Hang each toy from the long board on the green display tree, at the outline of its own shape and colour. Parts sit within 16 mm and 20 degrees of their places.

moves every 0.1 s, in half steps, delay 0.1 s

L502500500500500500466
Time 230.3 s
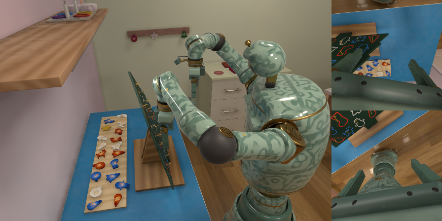C529 R528620505501600501518499598110e564577567 L494630429499600500482500402110e525590365

R502498508500502500500 L500506490500498500500
R501494522498504500500 L497516476500494500500
R501490531497504503500 L492530457500488498500
R499490533497506503500 L487544441500484498500
R499494523 L486554427500482498500
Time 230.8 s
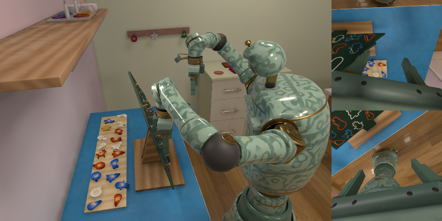C529 R528619510500600499520501598110e566577570 L492635423500600500489500401076e526593361

R500496508 L484560420500480498500
L483562414500478500500
L485564415500478500500
L485564415498480500500
L485562415498480498500
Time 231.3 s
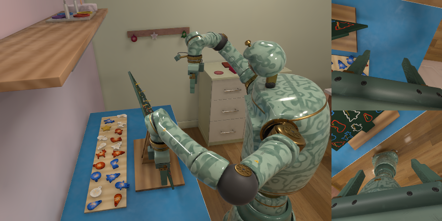C529 R528618512499600498522502598110e568578572 L488652400501600500508500400076e533605347

L483562416500478498500
L481564416500478498500
L479566416500478498500
L480566418500478500500
L481562422498480500500
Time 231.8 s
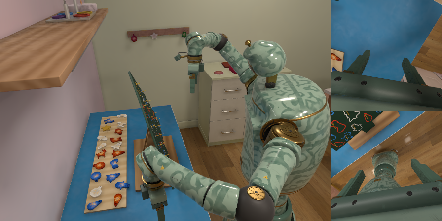C529 R528618512499600498522502598110e568578572 L482670378504600501528500404076e541615339

L482556428498480500500
L487546441498484500500
L492536455498488500500
L496520474500492502500
L500506490
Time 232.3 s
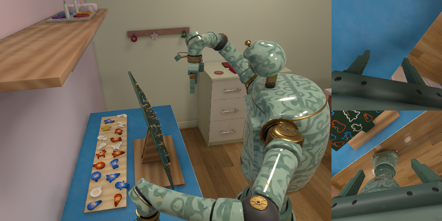C529 R528618512499600499522502598110e568578572 L479683361504600500542498409076e544620336

hold
hold
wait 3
L500498502
hold
hold
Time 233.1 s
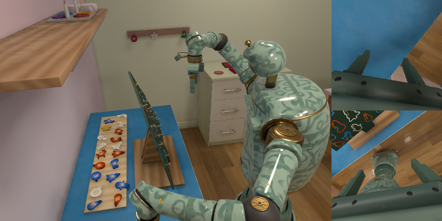C529 R528618512499600499522502598110e568578572 L479684361503600501543499410076e545620336

hold
B499501497
B498504488
B497509476
B495513463
B493517453
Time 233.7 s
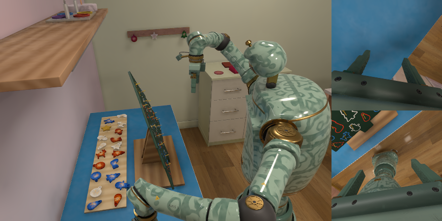C529 R530618514499600499525502597110e573578572 L476683364503600501539499408076e540620337

B492521444
B492524436
B491526429
R500500500 B490527425
B490528423
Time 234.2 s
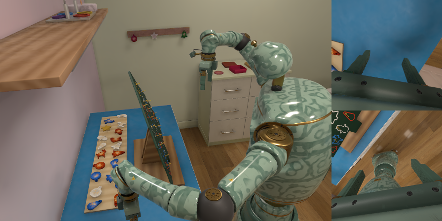C529 R546618519499600499546502589110e600578567 L460684385503600500518499402076e517620345

B490528422
B491528425
B491526429
B491524434
L502498500 B492521442
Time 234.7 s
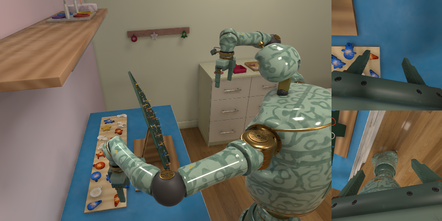C529 R568618521499600499569502572110e633578552 L447684417503600499490499401076e491620362

B494518451
B495514461
B496510472
B498505485
hold
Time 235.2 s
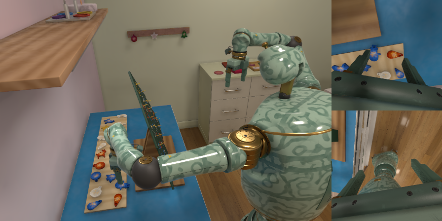C529 R581618520499600499580502559110e651578538 L444684438503600498473499404076e478620376

hold
hold
hold
L492510493500496500500
L481526488500492500500
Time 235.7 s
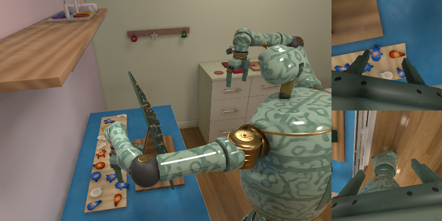C529 R581618520499600499581502559110e651578538 L444683439503600498472499404076e477620376

L471540480500488502500
L466550475500484502500
L466552469501482504500
L468550466501482504500
L477540468503484503500
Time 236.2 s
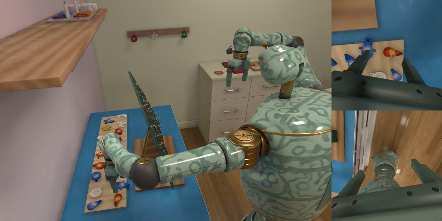C529 R581618520499600499581502559110e651578538 L437695433502600499484499401076e477624377

L487530476503490503500
L495514487503494503500
L499504494
hold
hold
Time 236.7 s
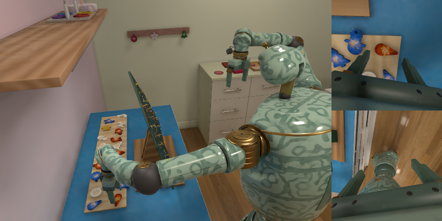C529 R581618520499600499581502559110e651578538 L433702428500600501493501400076e478626375

L502522502
L502546502498502500500
L502546502
L502532502
L502518500
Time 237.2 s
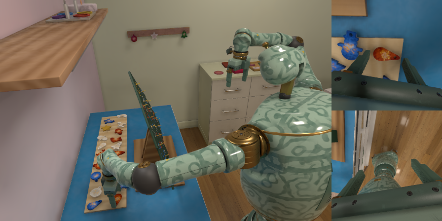C529 R581618520499600499581502559110e651578538 L433709429500600500492500400076e477628377

L500506498500500500460
L500502500500500500460
L500502500500500500460
L502502500500500500490
L502502500500500500490
L502502500500500500490
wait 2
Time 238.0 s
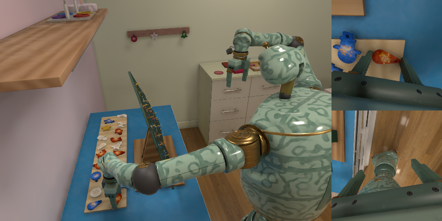C529 R581618520499600499581502559110e651578538 L433712428500600500492500400065e477629378

hold
L502486500
L502466500500502500500
L502434500494510499500
L505410497487518499500
L512402497484524500500
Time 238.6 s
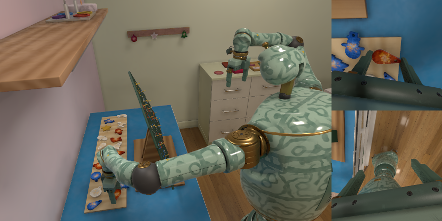C529 R581618519499600499581502559110e651578538 L434702428500600497487497401065e478627376

L516402498482528500500e498466500
L522400499484530500500
L529398500485528499500
L535398500488528501500
L543400501490530500500
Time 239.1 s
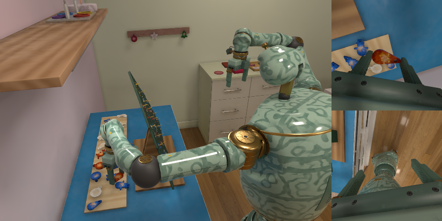C529 R581618520499600499581502559110e651578538 L439675428496599484463484409065e478619374

L553408500492530502500
L564418500495528503500
L576430502497528503500
L587440503499530504500
L595456505501528506500
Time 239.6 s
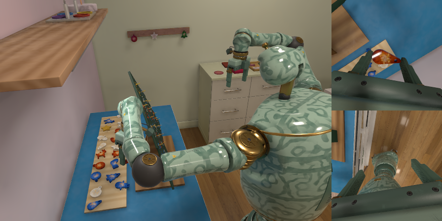C529 R581618520499600499581501559110e651578538 L456653428487597482440478423065e480613370

L599470511501526506500
L600482519501526506500
L600492527502524508500
L598500538502522510500
L592508547501522512500
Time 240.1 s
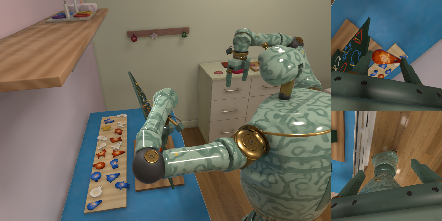C529 R581618519499600499581501559110e651578538 L482647433475596488426473438065e480609370

L581516560499520515500
L571522572499518515500
L559528581497516515500
L550530585496514517500
L538532590494514520500
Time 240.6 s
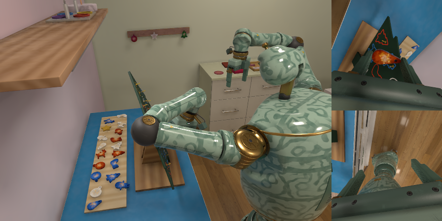C529 R581618520499600499581501559110e651578538 L501653452459591491422460452065e477599397

L531536592493514522500
L523540593491512523500e541510636
L515542595489512525500e548522625
L504544593488512527500e554532613
L498544591488512531500
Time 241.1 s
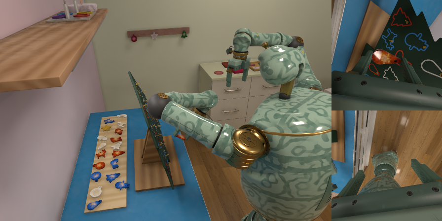C529 R581618520499600499581501559110e651578538 L507663477439578488429439465065e487598434

L490546584487512532500
L484544577487514532500e564534578
L478540566487512532500e559534563
L474534557487512534500e553550554
L472532547485512534500
